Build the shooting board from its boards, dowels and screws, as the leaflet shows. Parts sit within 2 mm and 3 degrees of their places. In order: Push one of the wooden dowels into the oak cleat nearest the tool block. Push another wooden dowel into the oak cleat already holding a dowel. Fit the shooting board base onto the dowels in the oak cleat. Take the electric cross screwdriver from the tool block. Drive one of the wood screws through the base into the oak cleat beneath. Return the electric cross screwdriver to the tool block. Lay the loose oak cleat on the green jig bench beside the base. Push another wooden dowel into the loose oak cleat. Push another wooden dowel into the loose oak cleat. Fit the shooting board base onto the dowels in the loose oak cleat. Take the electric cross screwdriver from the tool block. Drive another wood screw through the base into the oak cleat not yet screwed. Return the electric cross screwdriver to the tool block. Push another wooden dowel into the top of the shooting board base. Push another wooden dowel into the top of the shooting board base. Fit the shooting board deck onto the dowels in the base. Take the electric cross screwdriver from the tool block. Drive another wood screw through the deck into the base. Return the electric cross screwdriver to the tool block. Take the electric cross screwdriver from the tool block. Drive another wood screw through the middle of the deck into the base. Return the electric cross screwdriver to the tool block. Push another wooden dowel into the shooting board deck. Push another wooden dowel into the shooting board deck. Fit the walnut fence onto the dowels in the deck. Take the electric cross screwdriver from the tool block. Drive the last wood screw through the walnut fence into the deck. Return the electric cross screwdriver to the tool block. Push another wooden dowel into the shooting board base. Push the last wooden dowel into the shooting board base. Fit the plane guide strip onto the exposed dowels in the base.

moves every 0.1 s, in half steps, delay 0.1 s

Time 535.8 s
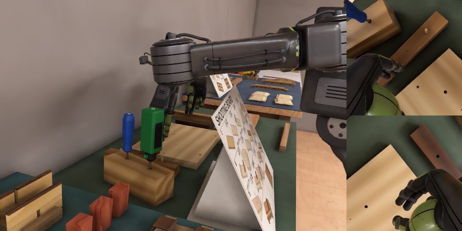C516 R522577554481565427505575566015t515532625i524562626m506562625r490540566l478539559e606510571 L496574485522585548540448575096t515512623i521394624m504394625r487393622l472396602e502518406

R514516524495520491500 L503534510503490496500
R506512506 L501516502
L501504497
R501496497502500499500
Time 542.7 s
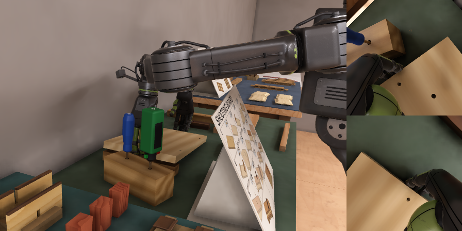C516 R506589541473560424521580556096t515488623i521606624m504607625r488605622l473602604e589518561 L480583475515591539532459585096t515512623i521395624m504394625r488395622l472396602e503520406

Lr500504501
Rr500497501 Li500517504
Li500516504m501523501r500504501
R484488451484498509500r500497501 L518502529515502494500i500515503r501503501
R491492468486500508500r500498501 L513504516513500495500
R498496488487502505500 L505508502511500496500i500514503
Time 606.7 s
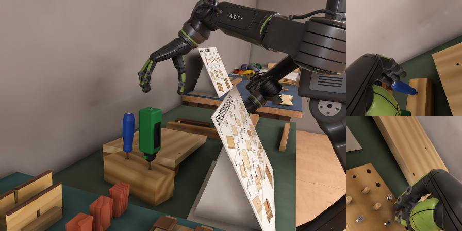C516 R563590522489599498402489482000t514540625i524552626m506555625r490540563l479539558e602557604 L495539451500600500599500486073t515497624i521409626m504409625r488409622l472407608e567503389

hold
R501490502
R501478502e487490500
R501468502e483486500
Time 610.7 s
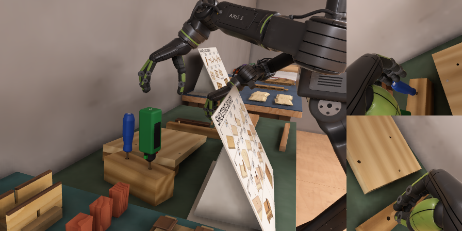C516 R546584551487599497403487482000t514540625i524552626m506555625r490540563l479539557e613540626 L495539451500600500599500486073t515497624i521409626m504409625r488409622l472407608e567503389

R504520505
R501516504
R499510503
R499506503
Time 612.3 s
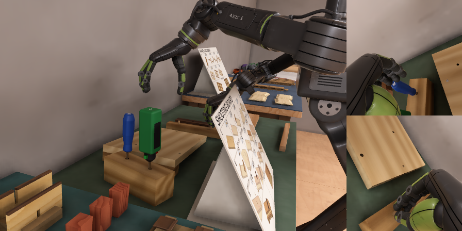C516 R546588552487599497403487482000t515540625i524552626m506555625r490540563l479539557e615542625 L495539451500600500599500486073t515497624i521409626m504409625r488409622l472407608e567503389

hold
R503500501l500501499
R503504501t500500499i500501499m500501499l500501500
Rt500495500i500507500m500504500r500500502l500500501
R503498501t500493500i500510500m500506500l500500502
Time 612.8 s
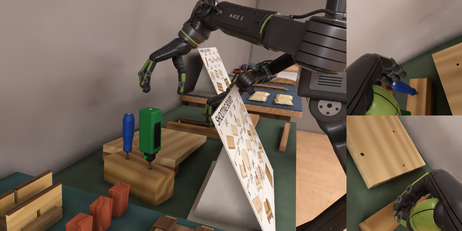C516 R546589552487599497402487482000t515539624i524552625m506556625r490540563l479540557e615542625 L495539451500600500599500486073t515497624i521409626m504409625r488409622l472407608e567503389

R503488501t500493500m500506500r500500502
R501482502m500503500l500500501
R496476501501500497500
R491474499502500493500e472478500
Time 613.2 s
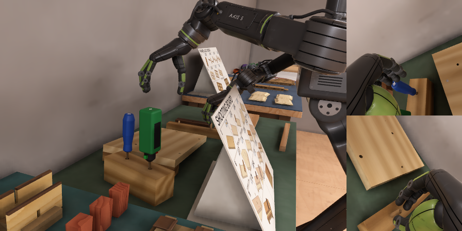C516 R546586552487599498402487482015t515532624i524562625m506562625r490540566l478540559e614541625 L495539451500600500599500486073t515497624i521409626m504409625r488409622l472407608e567503389

R482482498501500487500
R476492498503500484500
R480496499501500487500
R487496500501500491500
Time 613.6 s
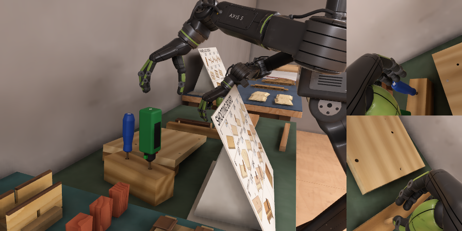C516 R542584551496600499402496482015t515532624i524562625m506562625r490540566l478539559e608538624 L495539451500600500599500486073t515497624i521409626m504409625r488409622l472407608e567503389

R496496501500500496500
hold
R503498501
hold
hold
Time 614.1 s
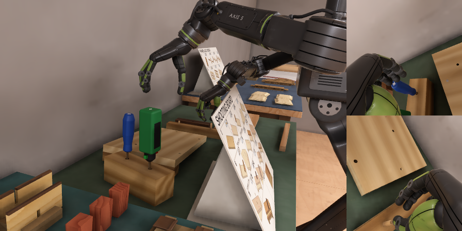C516 R541584551500600500402500482015t515532624i524562625m506562625r490540566l478539559e605537623 L495539451500600500599500486073t515497624i521409626m504409625r488409622l472407608e567503389

hold
R502506499
R502514499502500499500
R503514501
R503514501
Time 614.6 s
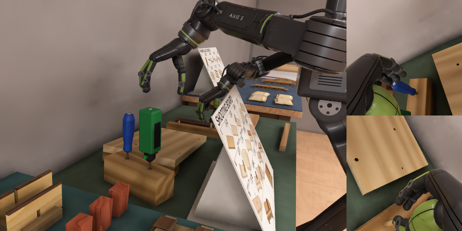C516 R541586551500600500402500482015t515532624i524562625m506562625r490540566l478539559e605538622 L495539451500600500599500486073t515497624i521409626m504409625r488409622l472407608e567503389

R503520503500502500500
R506526504499502498500
R506532504t501501500
R505538507501500497500
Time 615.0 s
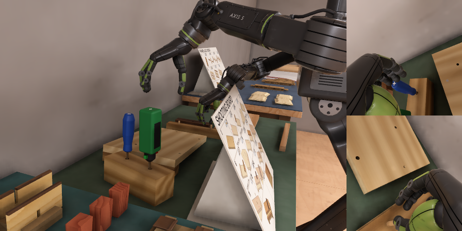C516 R541588551500600500402500482014t514532624i524562625m506562625r490540566l478539559e605539622 L495539451500600500599500486073t515497624i521409626m504409625r488409622l472407608e567503389

R505540507
R505540507t502500501
R505538507
hold
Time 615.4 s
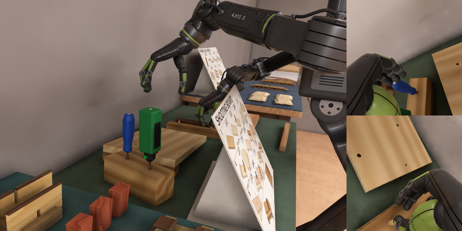C516 R541589551501600500402501482014t514533624i524562625m506562625r490540566l478539559e605539622 L496538451500600500599500486073t515497624i521409626m504409625r488409622l472407608e567503389

hold
R504516505t502499502 L495486504t500511500i500489500m500488500r500489500l500491496
R501494502499504498500 L495474508499498498500t500515499i500485499m500484500r500484500
R484470497492522495500t502497502e480494492 L493486526504484492500l500492496
R469452492482544492500t501498500e465494479 L493506543508466486500l500495497
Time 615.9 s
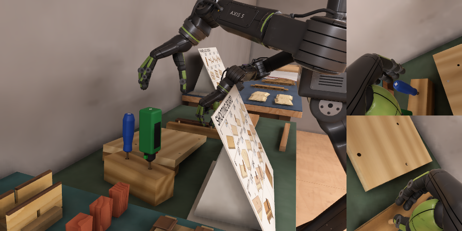C516 R541589551503600500401503483013t515533625i524562625m506562625r490540566l478539559e605539622 L495536451501600500599500486094t515507624i521398625m504399626r488399622l472400605e566503389

R462462490477558485500t499500499e458504468 L493526550510458481500
R461480493476564481500e462514461 L492536554512456481500
R461490493473568480500e463514458 L490544555512456481500l499498499
R461492493473568480500 L489544551512456481500
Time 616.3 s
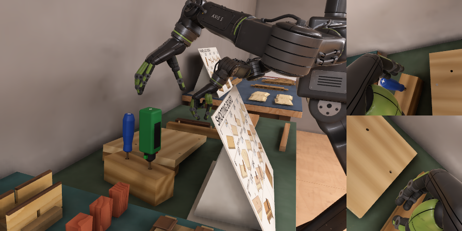C516 R532582549511597479405517526015t515532625i524562625m506562625r490540566l478539559e595541613 L492542463513598511597485518096t515512623i521396625m504394625r488393622l473398603e551507401

R461494493475568479500 L488546543511456479500
R461494493475568479500 L485544535511454479500
R461494493473568480500 L481544524512454481500
R463494492473568480500 L478544515512456481500
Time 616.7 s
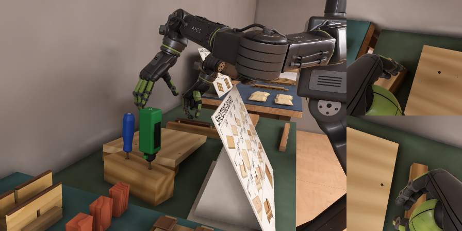C516 R524581546511590458429536560015t515532625i524562625m506562625r490540566l478539559e590543606 L490551472521595524585470543096t515512623i521396625m504394625r488393622l472396602e544511408

R465494492476566481500 L473542502510456481500
R464494490475566479500e472492465 L470544494512456481500
R464494490473566480500e469474480 L469544490512456481500
R463494492474568482500e470470483 L471544490510456481500
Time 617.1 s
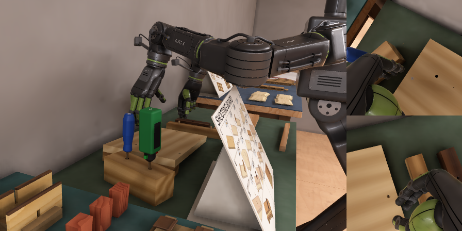C516 R515580544498579439472558576015t515532625i524562625m506562625r490540566l478539559e585544597 L484561473524588540561454565096t515512623i521396625m504394625r488393622l472396602e540515414

R467494493477562483500e476484475 L473540491509460484500
R474494493479554484500 L478534491510466486500
R483506495485536488500 L487530494505478492500
R493514498493520494500 L495524498503490497500
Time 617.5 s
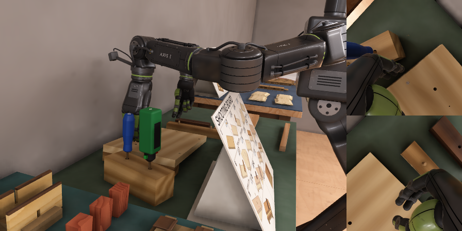C516 R506578541477568431518573566015t515532625i524562625m506562625r490540566l478539559e580541591 L477571471522581555531441575096t515512623i521396625m504394625r488393622l472396602e538520419

R500510500497508499500 L500512500500496500500
L503502501
R503498501
R503498501500500500500
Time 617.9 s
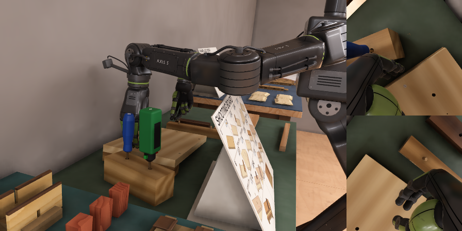C516 R505581541474567431523574563015t515532625i524562625m506562625r490540566l478539559e580542591 L476574471520581556528441576096t515512623i521396625m504394625r488393622l472396602e538520420

hold
hold
L503496503
hold
hold
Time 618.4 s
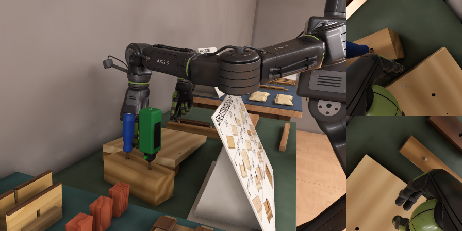C516 R505581541474568431523574563015t515532625i524562625m506562625r490540566l478539559e580542591 L476574471520581555528441576096t515512623i521396625m504394625r488393622l472396602e538520420

hold
Rt500499500i500502500
Rt499490502i500513503m500507502r500499505l501499501
Rt499474502i499528502m500522503r499501525l502496513
Rt500463499i498536499m499530502r496527550l499509538
Rt501467496i497529496m498530499r496561548l493542546
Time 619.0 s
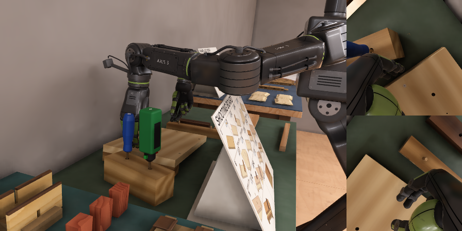C516 R505581541474568431523574563050t514514627i523583628m506577628r490539584l480536568e580542591 L476574471520581555528441576096t515512623i521396625m504394625r488393622l472396602e538520420

Ri498516496m498524497r498559527l491562528
Rr501534505l495549505
Rr501515498l499526494
Rt500499500l500511496
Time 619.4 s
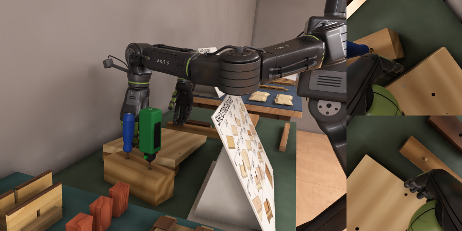C516 R505581541474568431523574563096t515488623i521603625m504605626r487600623l472596606e580542591 L476574471520581555528441576096t515512623i521396625m504394625r488393622l472396602e538520420

Rl500506497
hold
hold
hold
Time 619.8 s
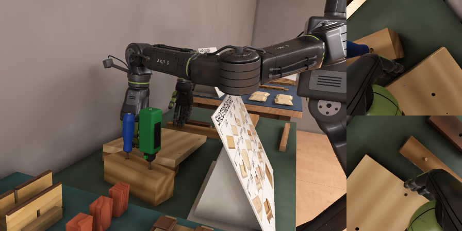C516 R505581541474568431523574563096t515488623i521602625m504606625r487606622l472604602e580542591 L476574471520581555528441576096t515512623i521396625m504394625r488393622l472396602e538520420

Le496490501
Le496480500
Le494474500
Le494470500
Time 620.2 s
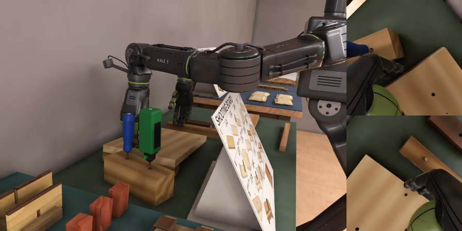C516 R505581541474568431523574563096t515488623i521602625m504606625r487606622l472605602e580542591 L476574471520581555528441576096t515512623i521396625m504394625r488393622l472396602e537518419

Le494466500
L504496500500500500500e492468503
Le493472505
L504498500e495472504
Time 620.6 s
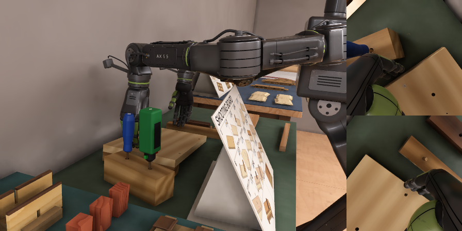C516 R505581541474568431523574563096t515488623i521602625m504606625r487606622l472605602e580542591 L476574471520581555528441576096t515512623i521396625m504394625r488393622l472396602e536511419

Le497480503
L503498501
R503498501
hold
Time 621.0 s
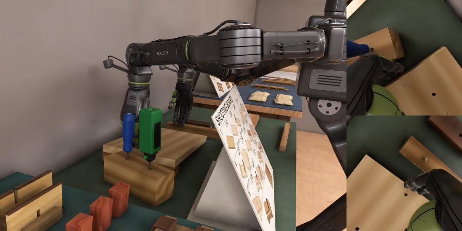C516 R505581541474568431523574563096t515488623i521603625m504606625r487606622l472605602e580542591 L476574471520581555528441576096t515512623i521396625m504394625r488393622l472396602e536507419

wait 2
R507516502 L510516505
R509534501500502500500 L515534507501500497500
R509544501 L517544506
R504540499 L514540508
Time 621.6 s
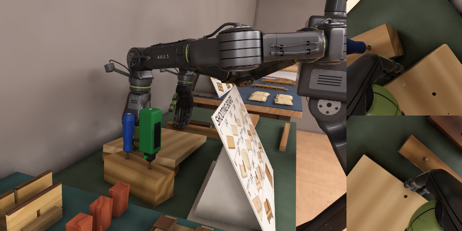C516 R506586541474568431524574563096t515488623i521603625m504606625r487606622l472605602e581545590 L478579472521580556528440575096t515512623i521396625m504394625r488393622l472396602e536510419

R502524493 L510526509
R499504485499500503500i500503499 L507508514500502500500
R499494479497498503500 L511498524502504499500m500501500
R497492469 L514498533i501501500
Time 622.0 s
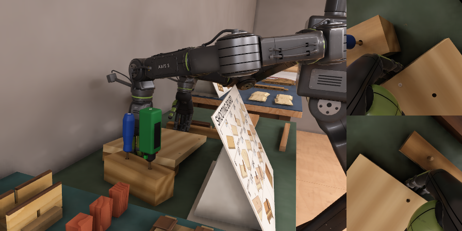C516 R506590540473568432524573564096t515488623i521607624m504608625r487607622l472605602e581546589 L479584473521581555528441576096t515512623i521393623m504391625r488393622l472396602e536512420

R494490462494496502500 L518498542506504498500m500505501
R495488457491496503500i500495502m499494502 L517498547509506497500i501506502m500508502
R495478459492496503500i500491503m499490503r500494502 L517496545514504497500i501509504m500511503r500507502
R498464465497498503500i500487505m499486504r500491503 L513494542519504495500i501513505m500515504r500509503
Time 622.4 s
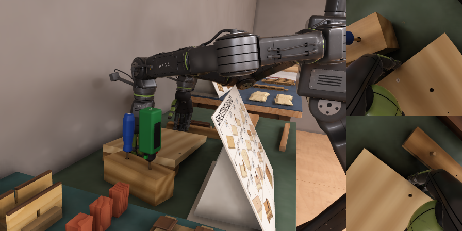C516 R505589537475569432523572565096t515488623i521615620m505616622r487614619l472605602e580545587 L480583475522582553529442576096t515512623i521386620m504384622r488386619l472396602e535512421

R498444471503498501500i500483507m500481505r500487504 L514492538527502492500i501516506m500518505r500512504
R499430475508498499500i500480508m500478506r501485505 L516490539532502488500i501519507m500521505r500514504
R509438479506498498500i500477509m500475506r501483506e476466492 L529490543530502489500i500521508m500524506r500516505
R522452485502498499500i500476509m500473506r501481506e487474511 L541490549525502493500i500523508m500526505r500518505e508504493
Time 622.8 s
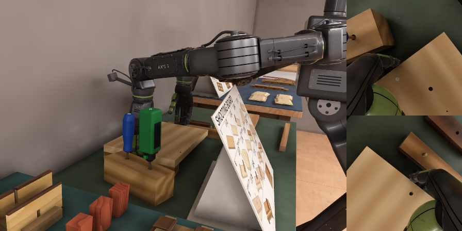C516 R506580538478578441526563573096t515488623i521617619m504618622r487615619l472605602e575538586 L481583477525575562527433570096t515512623i521384620m504382622r488385619l472396602e537513419

R533470490i500475508m500472505r501481505e502486527 L552490555519502495500i500525508m500528505r500519505
R535482491i500475508m500472504r501482504e511492536 L558490559i500525508m500528505r499519505
R535492491i500475507m500472503r501483504e516496539 L562490563i500527508m500530504r499519505
R534492487i500476506m500473502r501484503e518502532 L562490563515500494500i500528508m500531504r500520505
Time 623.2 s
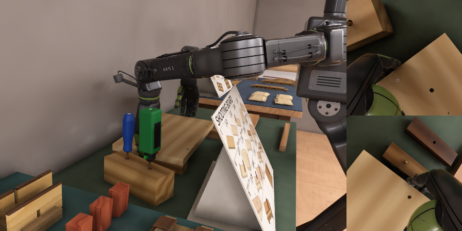C516 R513577543480581445528558576096t515488623i521610622m504612624r487609621l472605602e577536593 L487583479526572564527431567096t515512623i521387621m504385623r488388620l472396602e538512416

R532492484i500475506m500472502 L556488560i500528507m500531503r500519504
R528494479m500472502r501484503 L552488560i500528507m500531503r500519504
R521494475i500474506m500471502r501484503 L544486556i500528507m500531502
R510492471 L535486553
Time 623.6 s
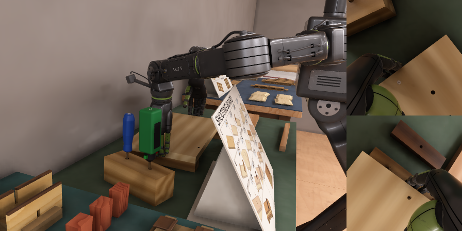C516 R521577548480582446528558577096t515488623i521609623m504611624r487608621l472605602e582536601 L495583483525572564526431568096t515512623i521391623m504389625r487392621l472396602e540512413

R502492465484496508500i500473506m500470501r501483504 L526486548i501528506m501531501
Ri499472506m500469501 Li501527506
Li501527506m501530501
Ri499471506m500469501 Lm500529500
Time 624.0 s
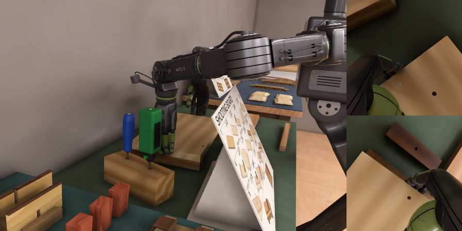C516 R523577549480582446527558577096t515488623i521609623m504610624r488607621l472605602e583537603 L498583484525573564526431568096t515512623i521394624m504393625r487395622l472396602e540512413

Rm501468501 L518486549i500527505r500514502
R497494463 L519486553m500530500r500513502
R499496468m500468501 L522486558514504497500
R500498472481498507500m500468501 L523486562r500512502
